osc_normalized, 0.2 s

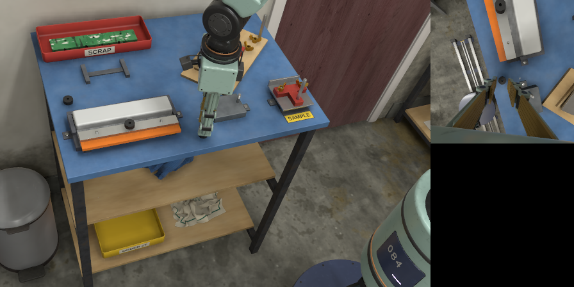R 482 -475 937, 0 0 -100, -39 -92 0, 34. Camera 911 261 1869, -35 -54 -76, -91 37 15

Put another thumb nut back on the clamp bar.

[0.000, 0.000, -0.063, 0.000, 0.000, 0.126, 0.61]
